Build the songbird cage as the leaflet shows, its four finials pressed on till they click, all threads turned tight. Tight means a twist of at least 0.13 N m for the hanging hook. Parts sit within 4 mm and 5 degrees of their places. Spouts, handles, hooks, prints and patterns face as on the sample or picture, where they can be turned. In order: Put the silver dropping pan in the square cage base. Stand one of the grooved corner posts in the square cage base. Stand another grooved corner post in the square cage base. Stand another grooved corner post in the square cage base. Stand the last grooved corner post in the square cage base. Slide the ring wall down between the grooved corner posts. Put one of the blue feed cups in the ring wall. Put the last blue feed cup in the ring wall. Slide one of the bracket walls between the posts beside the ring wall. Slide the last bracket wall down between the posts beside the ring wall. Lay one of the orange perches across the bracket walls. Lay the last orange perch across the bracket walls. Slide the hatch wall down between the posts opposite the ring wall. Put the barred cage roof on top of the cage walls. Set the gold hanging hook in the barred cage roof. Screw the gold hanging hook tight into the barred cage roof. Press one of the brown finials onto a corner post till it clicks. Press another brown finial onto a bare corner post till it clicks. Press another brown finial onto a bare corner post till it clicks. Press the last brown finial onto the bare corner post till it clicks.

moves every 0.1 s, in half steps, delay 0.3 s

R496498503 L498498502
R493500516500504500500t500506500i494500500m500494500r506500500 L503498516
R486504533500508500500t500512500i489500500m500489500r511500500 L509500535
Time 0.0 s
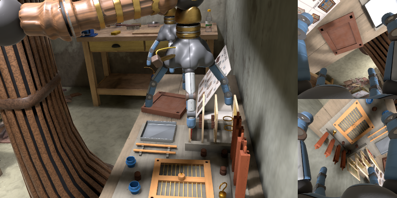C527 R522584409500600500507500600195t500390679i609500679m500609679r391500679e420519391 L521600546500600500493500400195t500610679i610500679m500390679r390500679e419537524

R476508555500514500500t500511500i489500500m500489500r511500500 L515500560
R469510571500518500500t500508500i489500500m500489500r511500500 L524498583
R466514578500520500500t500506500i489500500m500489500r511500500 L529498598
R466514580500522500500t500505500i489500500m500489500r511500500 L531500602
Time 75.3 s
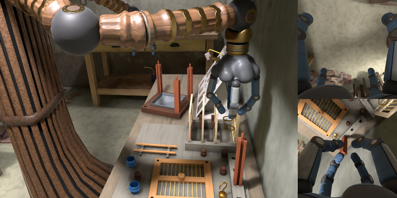C527 R560601416499600500598501480033t500474679i527500678m500526679r473500679e458527392 L481645767500600500562500421195t500610679i610500679m500390679r390500679e467557665

R500518492 L498498498
hold
hold
hold
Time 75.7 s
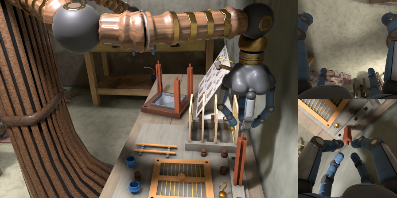C527 R562605408500600501598500481033t500474679i527500678m500526679r473500679e459528393 L482645767500600500562500421195t500610679i610500679m500390679r390500679e467557665

R498516498
R498536498
R498548498
R498550498
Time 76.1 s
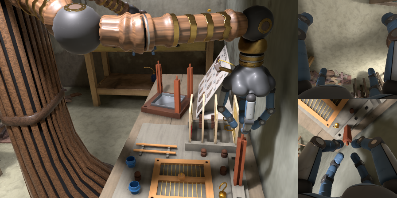C527 R563606408500600500598500481033t500474679i527500678m500526679r473500679e459529393 L481645767500600500562500421195t500610679i610500679m500390679r390500679e467557665

R498542498e511514514
R496532499
R495516497
hold
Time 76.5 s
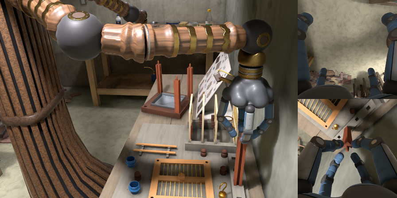C527 R563616408500600500598500481033t500474679i527500678m500526679r473500679e459533396 L482645767500600500562500421195t500610679i610500679m500390679r390500679e467557665

R498498498
hold
Rt500502500i498500500m500497500r503500500
Rt500504500i496500500m500495500r505500500
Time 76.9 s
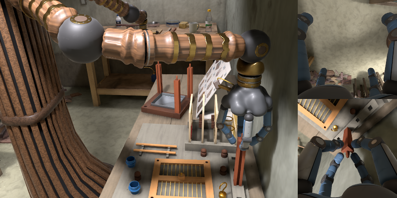C527 R563619408500600500598500481033t500474679i527500678m500526679r473500679e459534396 L481645767500600500562500421195t500610679i610500679m500390679r390500679e467557665

Rt500504500r505500500
Rt500504500i496500500m500495500r506500500
Rt500504500i496500500m500495500r506500500
Rt500504501i496500501m500495500r506500500
R498498498t500499500i495500500m500499499r503500499
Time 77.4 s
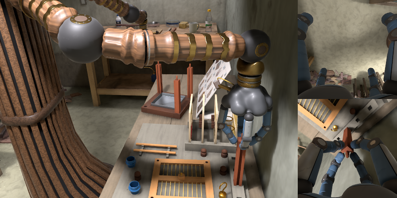C527 R563619408500600500598500481024t500478679i523500679m500522679r478500679e459534396 L481645767500600500562500421195t500610679i610500679m500390679r390500679e467557665

Rt500506497i492500496m500490495r510500495
Rt500518489i475500484m500473483r527500483
Rt500529481i462500470m500460470r540501469
Rt500531478i458500466m500457466r544501464
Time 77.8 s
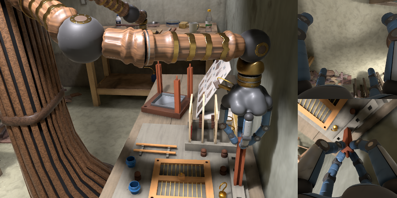C527 R563619408500600500598500481019t500480679i520500679m500519679r482499679e459534396 L481645767500600500562500421195t500610679i610500679m500390679r390500679e467557665

Rt500530479i459500467r543501465
Rm500458467
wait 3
R498494498
R498480498
R496462499
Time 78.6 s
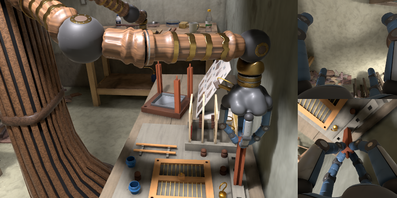C527 R563619408500600500598500481016t500482678i519501678m500518678r483500678e459534396 L482645767500600500562500421195t500610679i610500679m500390679r390500679e467557665

R494444501
R487436507500498500500
R463454531500490500500e484482481
R437480557500482500500e467498474
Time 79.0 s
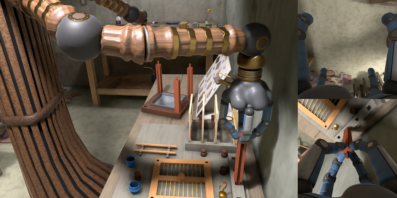C527 R562611408500600500598500481016t500482678i519501678m500518678r483500678e458531394 L482645767500600500562500421195t500610679i610500679m500390679r390500679e467557665

R426494571500478502500e463512478
R424498573500476502500e468516484
R427502575502476502500e473512487
R429502576502476502500e478514492
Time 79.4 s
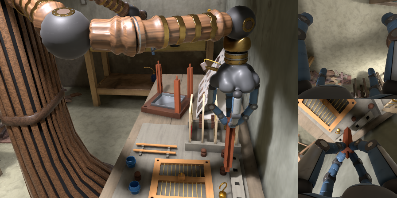C527 R549605421501600499600499494016t500482678i519501678m500518678r483500678e451530388 L481645767500600500562500422195t500610679i610500679m500390679r390500679e467557665

R432500580502476502500e485514497
R432500582502478502500e492512500
R434500582500478502500
R436500583500476502500
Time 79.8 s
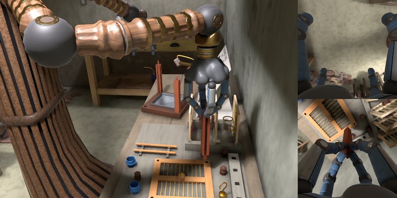C527 R536605435501600499600499510016t500482678i519501678m500518678r483500678e444533385 L481645767500600500562500421195t500610679i610500679m500390679r390500679e467557665

R439500585502476502500i459498467
R441500586502476502500e517510513
R443498586500476502500e526504518
R445498588500476502500e533506522
